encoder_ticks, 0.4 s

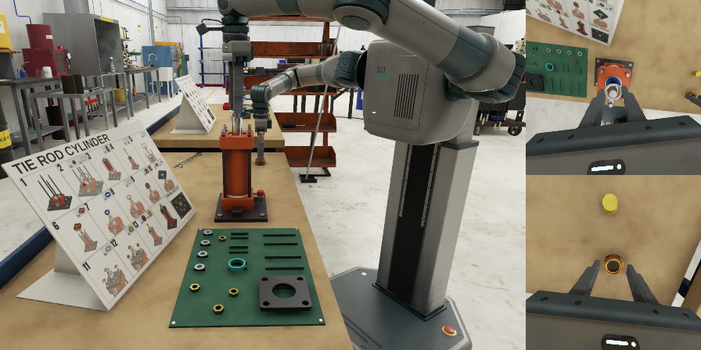R joints 109 106 -125 137 -106 83 -117, 287 -506 28, 0 0 -100, -50 -87 0, 60. L joints 111 -6 -94 71 -69 91 -118, 578 -161 297, 0 0 -100, -26 -97 0, 38. Torso joints 637. Base. Camera 1016 679 430, -50 -80 -33, -85 53 1
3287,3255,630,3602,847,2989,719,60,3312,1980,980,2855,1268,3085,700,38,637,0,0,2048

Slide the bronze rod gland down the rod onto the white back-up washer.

3269,3249,627,3596,837,2969,720,6,3280,1984,945,2891,1247,3035,717,0,636,0,0,2048
